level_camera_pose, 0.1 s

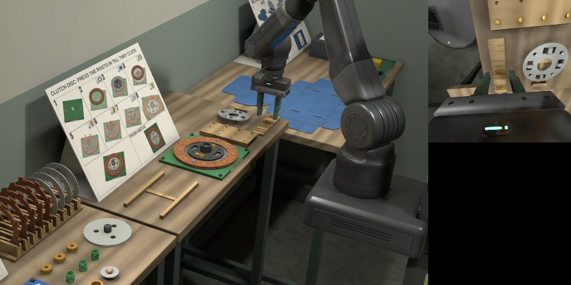R 229 896 1993, 0 100 0, -91 0 42, 42. Base. Camera 939, 3 45 89, 100 -7 0
R557724748500600500409500542042 B500500500

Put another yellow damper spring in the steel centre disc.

R557725748500600500409500542042
